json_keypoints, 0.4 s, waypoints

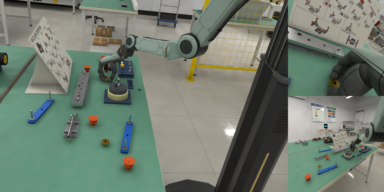R 618 -308 821, 4 -1 -100, 97 -25 4, 20, tips 20 34 149, 31 74 150, 8 74 150, -13 48 79. Base. Camera 316 927 1432, 6 -87 -48, -98 -13 11
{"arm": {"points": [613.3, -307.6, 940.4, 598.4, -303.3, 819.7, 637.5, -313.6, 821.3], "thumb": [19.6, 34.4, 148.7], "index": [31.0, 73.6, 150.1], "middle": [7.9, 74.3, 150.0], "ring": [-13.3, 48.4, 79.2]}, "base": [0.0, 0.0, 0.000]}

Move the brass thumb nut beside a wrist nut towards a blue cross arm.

{"arm": {"points": [614.1, -308.0, 947.9, 607.0, -305.7, 827.5, 630.6, -312.0, 828.5], "thumb": [20.5, 50.2, 144.6], "index": [30.0, 64.3, 148.1], "middle": [7.9, 69.7, 147.2], "ring": [-13.3, 48.4, 73.2]}}
